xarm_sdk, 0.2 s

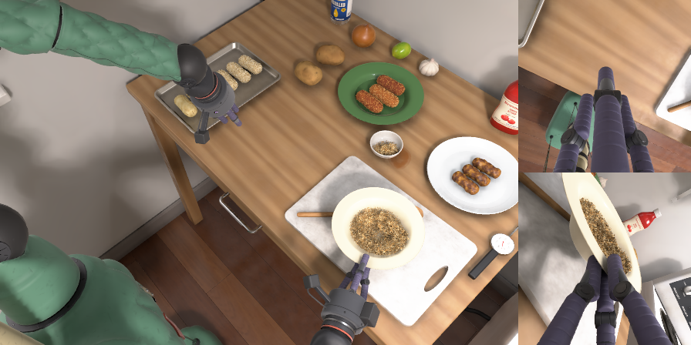R 558 -228 89, 91 40 -10, 9 4 100, 8. L 562 199 196, 35 6 -93, 80 -53 27, 28. Camera 194 -413 1016, 32 46 -83, 75 -65 -7
right.set_servo_cartesian([558.2, -227.6, 89.0, 95.7, 0.2, 113.4])
right.set_gripper_position(65)
left.set_servo_cartesian([561.9, 199.0, 196.0, 164.1, -13.7, 60.3])
left.set_gripper_position(237)

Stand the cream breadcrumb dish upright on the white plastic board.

right.set_servo_cartesian([561.7, -274.3, 80.2, 96.4, 0.1, 109.4])
right.set_gripper_position(0)
left.set_servo_cartesian([561.8, 198.7, 196.1, 164.1, -13.7, 60.3])
